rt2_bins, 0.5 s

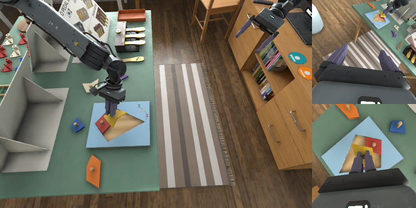R 341 -479 873, 27 -46 -85, -87 -50 -1, 12. L 456 144 1028, 5 -82 -58, -97 -17 16, 94. Camera 717 -476 1494, -42 25 -87, 55 84 -2

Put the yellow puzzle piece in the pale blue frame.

0 106 131 112 128 129 102 254 128 128 128 128 128 128 0
